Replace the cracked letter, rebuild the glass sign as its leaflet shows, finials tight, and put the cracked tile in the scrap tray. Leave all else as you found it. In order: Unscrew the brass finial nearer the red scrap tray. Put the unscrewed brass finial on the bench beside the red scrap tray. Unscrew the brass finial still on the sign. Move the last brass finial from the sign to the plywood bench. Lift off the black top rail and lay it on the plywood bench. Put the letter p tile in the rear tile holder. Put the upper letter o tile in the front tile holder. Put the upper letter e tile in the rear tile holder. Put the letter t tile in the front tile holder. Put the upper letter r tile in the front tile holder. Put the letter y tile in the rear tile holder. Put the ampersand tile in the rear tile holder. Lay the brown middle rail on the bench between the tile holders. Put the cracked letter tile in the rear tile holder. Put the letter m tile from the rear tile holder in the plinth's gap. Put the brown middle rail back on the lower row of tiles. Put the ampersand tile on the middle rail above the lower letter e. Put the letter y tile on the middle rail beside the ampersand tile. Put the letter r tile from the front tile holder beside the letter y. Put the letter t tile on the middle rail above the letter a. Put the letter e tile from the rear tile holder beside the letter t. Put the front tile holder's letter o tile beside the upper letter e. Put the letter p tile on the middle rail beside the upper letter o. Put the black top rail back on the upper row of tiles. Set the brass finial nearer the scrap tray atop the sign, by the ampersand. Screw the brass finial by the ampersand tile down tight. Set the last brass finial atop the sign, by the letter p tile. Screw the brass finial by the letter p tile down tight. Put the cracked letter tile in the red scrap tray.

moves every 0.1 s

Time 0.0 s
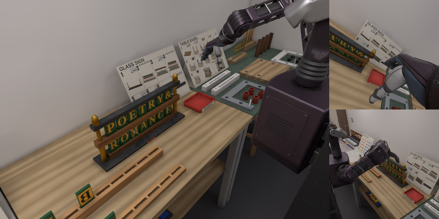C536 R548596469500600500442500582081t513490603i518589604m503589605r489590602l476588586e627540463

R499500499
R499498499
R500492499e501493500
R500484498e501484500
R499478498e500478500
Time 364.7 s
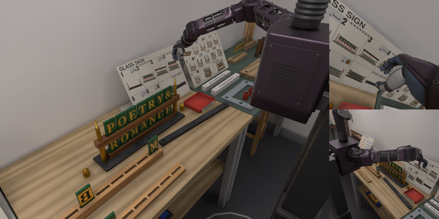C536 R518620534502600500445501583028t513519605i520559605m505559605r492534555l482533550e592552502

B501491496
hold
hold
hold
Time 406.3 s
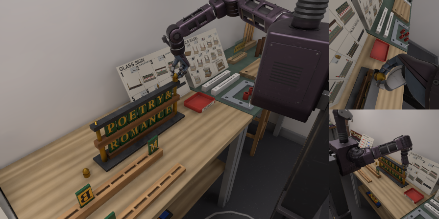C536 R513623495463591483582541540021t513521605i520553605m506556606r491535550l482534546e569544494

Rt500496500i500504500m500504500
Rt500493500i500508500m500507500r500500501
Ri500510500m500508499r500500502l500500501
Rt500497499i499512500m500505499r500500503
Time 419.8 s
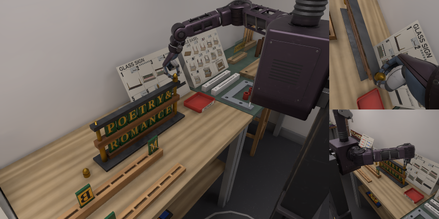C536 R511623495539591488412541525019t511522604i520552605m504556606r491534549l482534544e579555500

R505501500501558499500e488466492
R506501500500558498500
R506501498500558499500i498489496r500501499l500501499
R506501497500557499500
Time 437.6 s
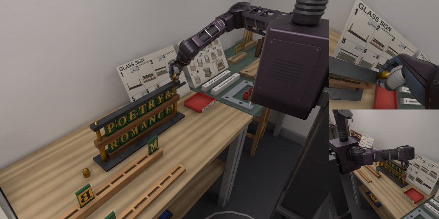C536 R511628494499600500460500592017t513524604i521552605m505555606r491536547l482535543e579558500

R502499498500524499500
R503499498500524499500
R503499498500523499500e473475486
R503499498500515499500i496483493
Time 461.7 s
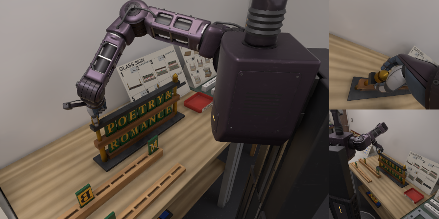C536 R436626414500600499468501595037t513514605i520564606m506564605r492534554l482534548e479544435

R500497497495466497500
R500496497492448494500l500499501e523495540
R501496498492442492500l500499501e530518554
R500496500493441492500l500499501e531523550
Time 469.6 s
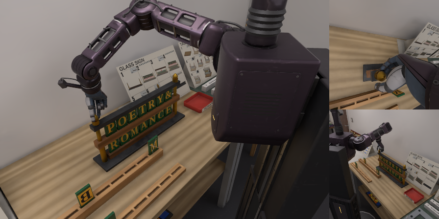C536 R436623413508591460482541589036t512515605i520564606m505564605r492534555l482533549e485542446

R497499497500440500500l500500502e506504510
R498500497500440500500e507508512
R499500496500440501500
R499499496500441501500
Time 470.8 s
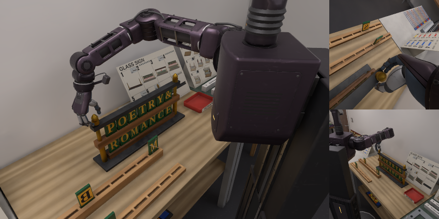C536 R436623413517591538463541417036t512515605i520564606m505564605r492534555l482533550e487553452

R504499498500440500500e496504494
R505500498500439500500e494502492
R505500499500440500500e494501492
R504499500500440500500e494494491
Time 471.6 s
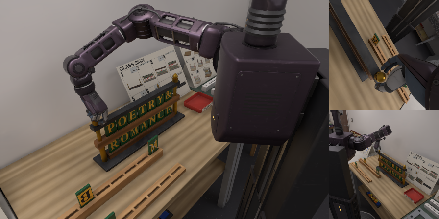C536 R437623413461591512587541474036t512515605i520564606m505564605r492534555l482533550e483549445

R501499503500441500500
R501499501500458500500e499494497
hold
R501499499501496500500
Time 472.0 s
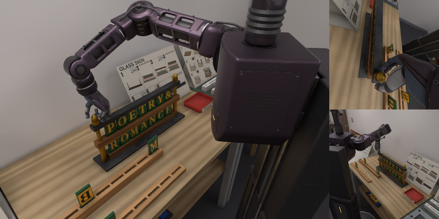C536 R437623413460591492590541517036t512515605i520564606m505564605r492534555l482533550e483546444

R501500499
hold
Rt500506500i500494500m500495500
hold
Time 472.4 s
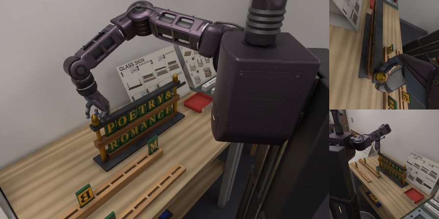C536 R437623413460591493590541517031t512517605i520561606m505561605r492534555l482533550e482546444

Rt500506500i500494500m500495500
Rt500506500i500494500m500495500
Rt500501500i500494500m500495500
Ri500494500m500495500
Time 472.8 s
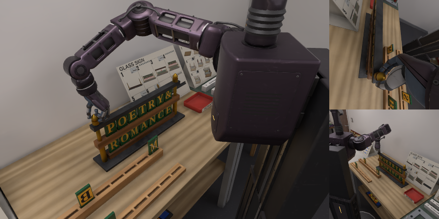C536 R437623413460591493590541517024t512520605i520556606m505556606r492534555l482533550e482546444

R501499498500509501500t500505498i500497499m500499499
R500500496500530501500t501515496i499495498m500496498r500500499l500500499
R499500495500549500500t502523493i498491497m499492497r500500497l500500498e500502500
R499500495500558500500t503525492i498489497m499489496l501500498e501500501
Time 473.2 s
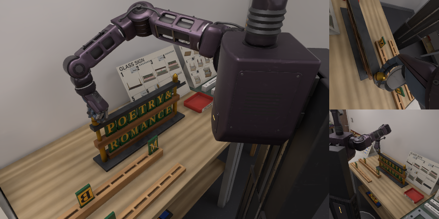C536 R437623413461591512587541474020t512522604i520554605m505556605r492534554l482533549e482547444

R499500495500560500500l501500498e502497502
R499501496500560500500t504523492m500488495r500500498l501500498e503498504
R498501497500560500500i498490496r500500498e505502508
R497501498500560500500r500500498l500500498
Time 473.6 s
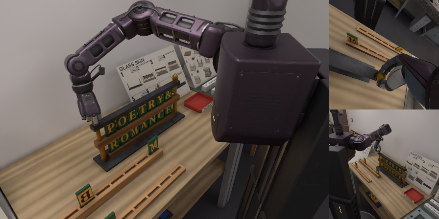C536 R436623412483591537539541417020t511522605i520553605m505556605r492534551l483533547e483546445

R497501499500560501500e507502511
R498501500501561501500r500500498l500500498
R498501500501559500500e507498509
R498501501500560500500e507501510
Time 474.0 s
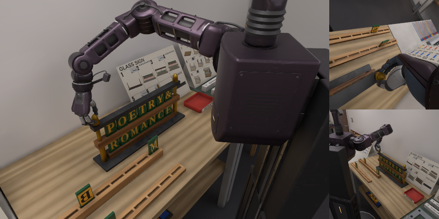C536 R436623412517591538464541416020t511523604i520554605m505556605r492534549l482533545e485546448

R499501502500560500500t505523492r500501498l500501498e507502510
R500501502501561500500e506498507
R501501503501560500500e504501506
R502501503501560500500
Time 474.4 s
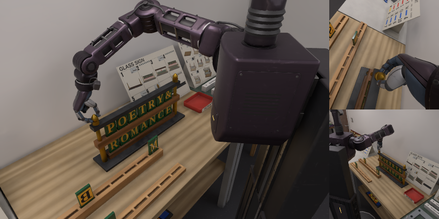C536 R435623413539591512413541472020t512523604i520554605m505557605r492534548l482534543e488546451

R503501503501560499500m500487495r499501499l500501500e502499502
R503501502501560499500
R504501502501560499500
R505501501501560499500
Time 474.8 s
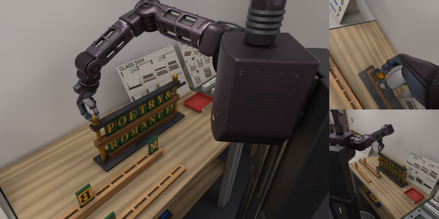C536 R436623414535591478421541546020t512523604i520554605m505557605r491535547l482535543e488545451

R505501501500560499500
R506501500500559499500e494499492
R506501499501560499500e493494488
R506501498501560499500e492495487
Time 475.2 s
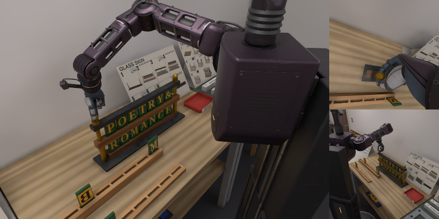C536 R436623414507591460481541589020t513523604i520554605m505557605r491535547l482535543e486544448

R506501497500561499500e492498488
R505501497500561499500e493501490
R504501496500551499500e495503493
R503501497500530499500e497502496
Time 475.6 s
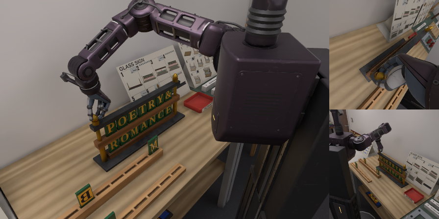C536 R437623414478591466548541578020t513523605i520554605m505557605r491535547l482535543e483543444

hold
R501501498499501500500
hold
Rt502519494i498491498m500489496r500501500
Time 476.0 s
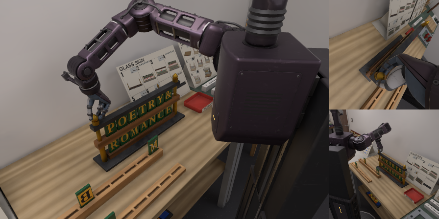C536 R437623414477591466552541575020t513523605i520554605m505556605r491536547l482535543e483543444

Rt501508498i499496499m500495498
Rt500499500i500501500m500501500r500499500
Rt500497500i500503500m500503500r500499500
Rt500496500i500505500m500505500
Rt500492500i500510500m500509500r500500502l500499502
Rt500494500i500510500m500505500r500499503l500498503
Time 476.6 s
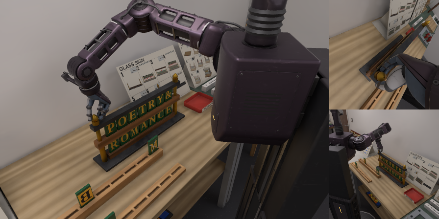C536 R436623413477591466551541575030t513518605i520560605m505561605r491535548l482535543e483544444

Rt500497500i500505500r500499506l500498505
R501499499500498500500l500500503
R500499499500481500500i500498500r500499503l500500503
R499499500500459500500r500500502
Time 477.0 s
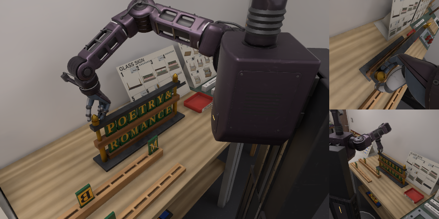C536 R436623413480591464544541580037t513515605i520564605m505564605r492534553l481533548e483544444

R498500499500444500500i500499500r500500502e505498507
R498500499500441501500l501500501
R497499498500441501500
R498499498500440500500e506502509
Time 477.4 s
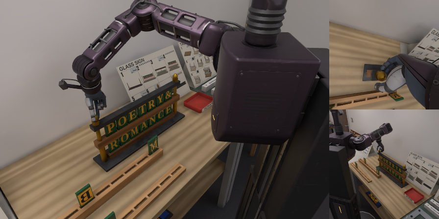C536 R436623413512591460473541587036t513515605i520563605m505564605r492534555l482533549e486544448

R498499497500440500500
R498499496500440501500
R499499496500440501500e504505507
R500500496500440500500e503504505
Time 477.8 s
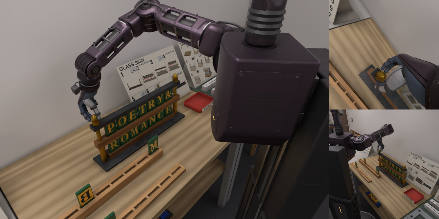C536 R436623413537591483417541537036t513515605i520563605m505564605r492534555l482533550e488545451

R501500496500440500500e502508505
R501500495500440500500e502511505
R502499496500440501500e500512503
R503499496500439501500e499511501
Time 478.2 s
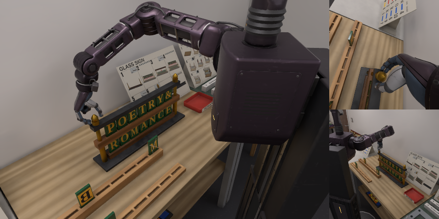C536 R436623413538591517417541463036t513515605i520563605m505564605r492534555l482533550e488549452

R504499496500440500500e498511499
R504499496500439500500e496513497
R504500497500439500500e497512497
R504500498500440500500e496508495
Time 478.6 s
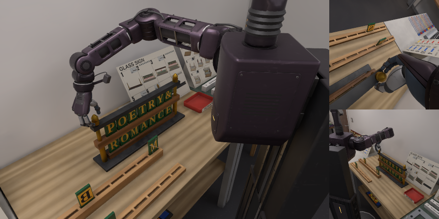C536 R436623413512591539473541413036t513515605i520563605m505564605r492534555l482533550e487554452

R504500499500440500500e494507493
R504500500500440500500e495503493
R504499500500440500500e493494490
R504499501500440500500e493485488
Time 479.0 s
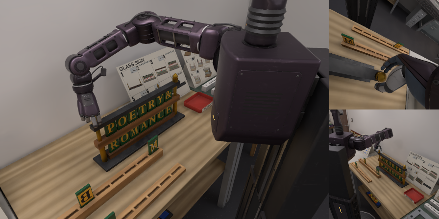C536 R437624413479591535547541422036t513515605i520563605m505564605r492534555l482533550e485554448

R503499501500440500500e495483489
R503500502500440500500e495484489
R502499502500440501500
R501499502500442501500e498491495
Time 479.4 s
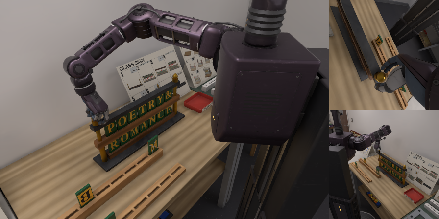C536 R437623413460591507590541483036t513515605i520563605m505564605r492534555l482533550e483548445

R501500501500459500500e498490494
R501499500501481500500
hold
hold
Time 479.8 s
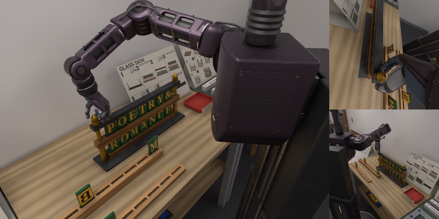C536 R437623413459591493589541517036t513515605i520563605m505564605r492534555l482533550e482546443

hold
Rt500506500i500495500m500495500
hold
Rm500495500
Rt500505500i500496500m500495500
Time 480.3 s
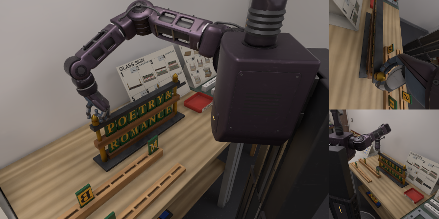C536 R437623413459591493590541517027t513520605i520559605m505559605r492534555l482533550e482546443

Rt499500500i500496500m500495500
Ri500496500m500495500
Rt500503499i500499500m500499499
Rt501513497i499497499m500496498r500500499l500500499
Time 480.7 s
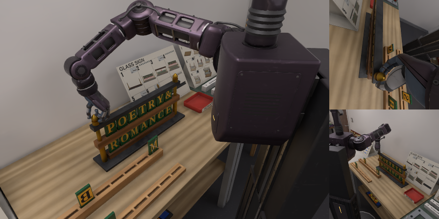C536 R437623413459591493590541517024t513520605i520556605m505556605r492534555l482533550e482546443

Rt502522494i499493498m500492497r500500497l500500498
Rt502524492i498490497m499489496
R501500498500509500500l501500498
R501500497500530500500t503523492m499487495r500500498l501501498
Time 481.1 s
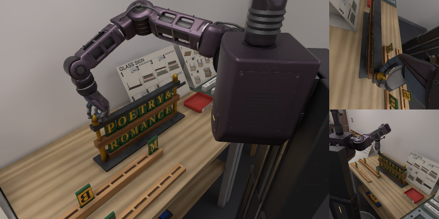C536 R437623413459591496591541509020t512523604i519555605m505557605r492534552l482533547e482546443

R501501495500550500500r500500498e500501500
R500501495500559500500r500500498l500500498e500499500
R499501495500560500500e501498501
R499501496500560500500r500500498l500500498e504503507
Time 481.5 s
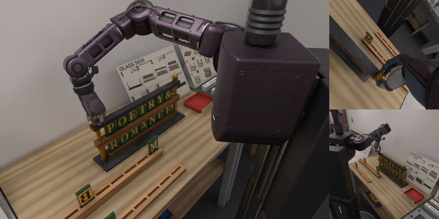C536 R437623413469591527569541441020t513522605i519554605m504556605r492533550l482534545e482546443

R498501497500560501500e506508512
R498501498500561500500
R498501499500561500500t502523492r500501499l500501499
R498501499501560500500e507498509
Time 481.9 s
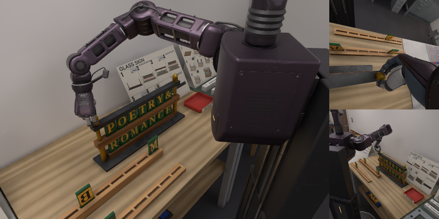C536 R436623412500591541502541409020t512523604i519554605m504556605r492534549l482534544e484547447

R498501500501560500500e507501510
R499501501501561500500e507501510
R499501502501560500500r500501499l500500499e506499508
R500501502501560500500e507498508
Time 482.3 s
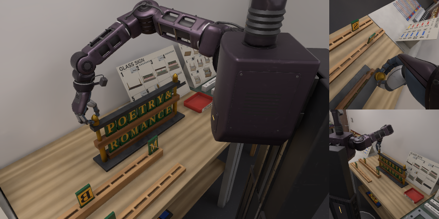C536 R436623413531591527433541438020t511523604i519554605m504556605r492535548l482535543e487547450

R501501503501561500500e505499506
R502501503501560500500e503500504
R502501503501560500500
R503501503501560499500
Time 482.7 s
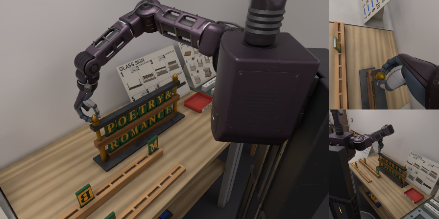C536 R435623413540591495409541510020t511523604i519554605m504557606r492535547l482535543e488546452

R504501502500560499500e499502499
R505501502500560499500
R506501501501561499500
R506501500501560499500e493496490
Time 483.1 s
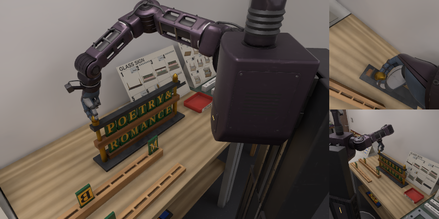C536 R436623414523591466448541575020t512523604i519555605m504557606r492535547l482535542e487546451

R506502499500559499500e493494489
R506501499500559499500e493497489
R506501498500560499500e493501490
R506502497500560499500e493497488
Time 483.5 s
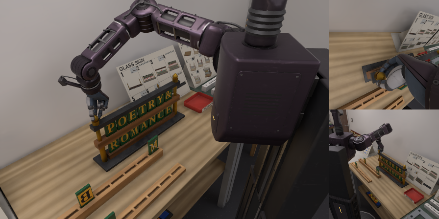C536 R436623414490591460520541589020t512523604i519555605m504557606r492535547l482535542e485544447

R505502496500551499500e493494487
R503501497500530499500
R502501497
R502501498499502500500
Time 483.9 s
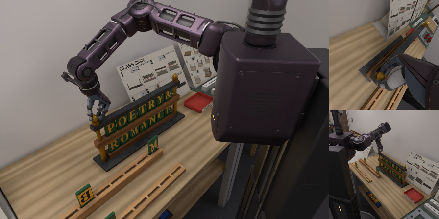C536 R436623414477591467551541576020t512523604i519555605m504556606r492535547l482535543e483543443

hold
hold
Rt503519494i499493498m500489495r500501500
Rt501508498i500497499m500495498
Rt500499500i500501500m500501500r500499500
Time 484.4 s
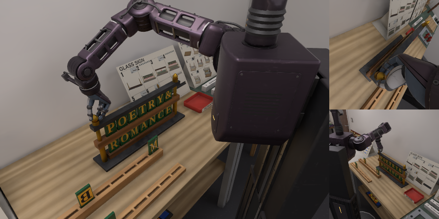C536 R436623414476591466551541575020t513523605i520555605m504556605r492536547l482535542e483543443

Rt500497500i500503500m500503500r500499500
Rt500496500i500505500m500505500
R501501498t500492500i500509501m500508500r500500502l500499502
Rt500494500i500510501m500505500r500499503l500499504
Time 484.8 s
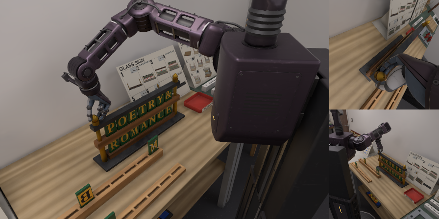C536 R437624413477591466551541575030t513518605i520560605m504561605r492535548l482535543e483543444

Ri500505500m501503500l500499503
R501499499500498500500t500499500i500501500m501500500r500499505l501499505
R500499499500481500500i500498500
R499499500500459500500t500501500
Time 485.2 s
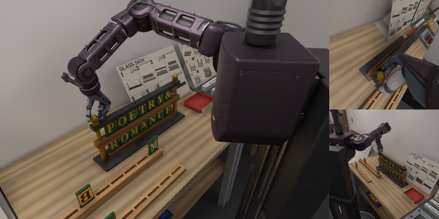C536 R436624413480591464544541580037t513514605i520564605m505564605r492534553l482533548e483543444

R498499500500444500500r500500502e505498507
R497500499500440500500l500500501
R497499498500440501500
R498500497500440501500
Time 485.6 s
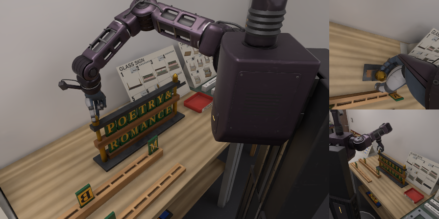C536 R436624413512591460473542587036t513515605i520563605m505564605r492534555l482533550e485543447

R499500497500440500500
R499499497500440500500
R499499497500440501500
R499499496500440501500
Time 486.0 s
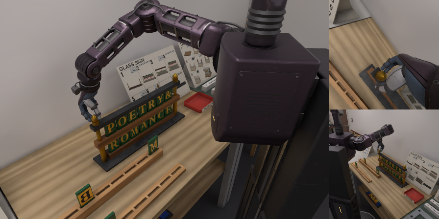C536 R436624413538591483417542537036t513515605i520563605m505564605r492534555l482533550e488546451

R500499495500440500500
R502500495500440500500e500508502
R502500495500440500500
R503499496500441501500
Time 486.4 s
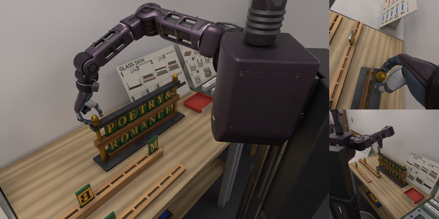C536 R436624413538591517417542462036t513515605i520563605m505564605r492534555l482533550e488550453

R503499497500440501500
R504500498500439500500e497509497
R504500497500440500500
R504499497500441500500e494506493
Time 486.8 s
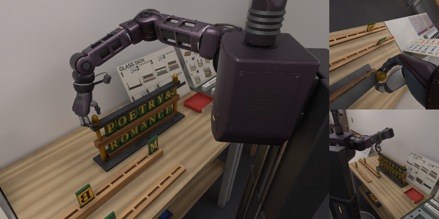C536 R436624413513591539472541413036t513515605i520563605m505564605r492534555l482533550e487554452

R505499498500439500500e493504492
R504499500500440500500e495503493
R504500500500439500500e494493490
R504500501500439500500e494486489
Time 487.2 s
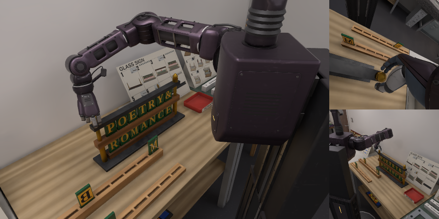C536 R437624413479591535548541422036t513515605i520563605m505564605r492534555l482533550e485555448

R503498501500441501500e493482488
R503499502500441500500e495486490
R502500502501440500500e496488491
R501500502501442500500e498490494
